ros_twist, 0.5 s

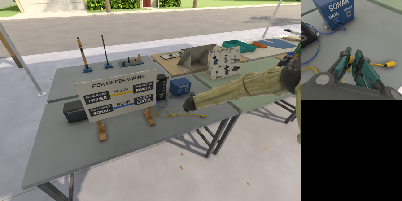R 943 50 75, 69 13 -71, -12 -95 -29, 14. Base. Head 21 39. Camera 130 30 752, 73 28 -63, 36 -93 0

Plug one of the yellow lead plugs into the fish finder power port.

twist: {linear: {x: -0.060, y: 0.190, z: -0.011}, angular: {x: 0.49, y: -0.20, z: 0.50}}
gripper: {position: 0.000}
cmd_vel: {linear: {x: 0.000, y: 0.000}, angular: {z: 0.000}}
head: {pan: 0.00, tilt: 0.00}
